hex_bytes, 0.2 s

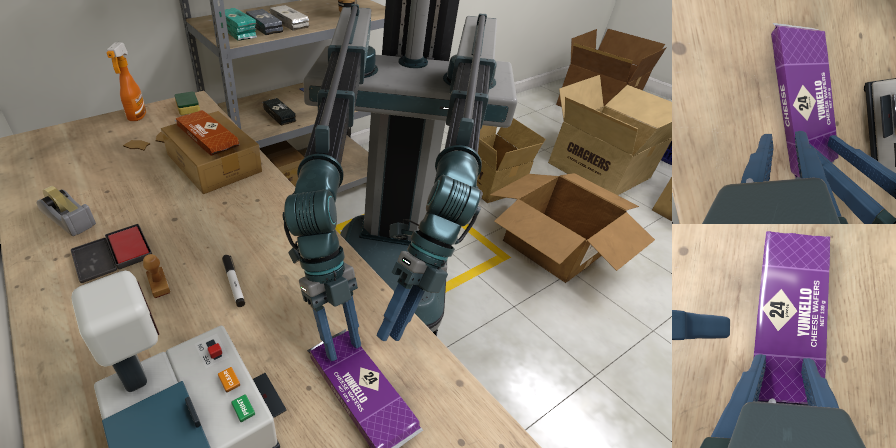R 18 651 447, 21 91 -35, -85 0 -52, 36. L 96 630 459, -37 82 -43, -74 -54 -40, 22. Camera 692, 1 65 76, 100 -1 0

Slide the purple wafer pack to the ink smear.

7F17F68308008008008BC7F87E7829800800800BA0
